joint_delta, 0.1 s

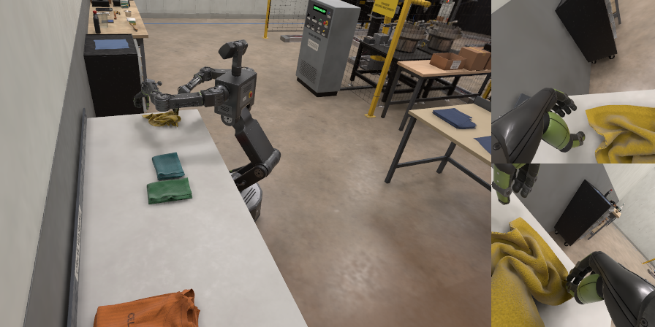R joints 82 -6 -97 89 47 -105 118, 455 91 879, 6 -3 -100, 91 -42 7, 0, tips 17 43 122, 21 58 126, 4 56 124, -13 52 122, -27 54 109. L joints 86 48 -87 87 68 -60 34, 601 247 925, -4 1 -100, -98 17 4, 45, tips 15 -17 124, 21 -77 125, 4 -77 125, -13 -78 121, -28 -80 109. Torso joints 386. Base. Camera -919 1856 2001, 33 -75 -58, -89 -45 8

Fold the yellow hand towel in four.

R498499498499499501501500t500516493i499487495m500496498r500501500l500501500 L484485482491495534492501t500500500i500500500m500500500r500500500l500500500 T502 B500500500
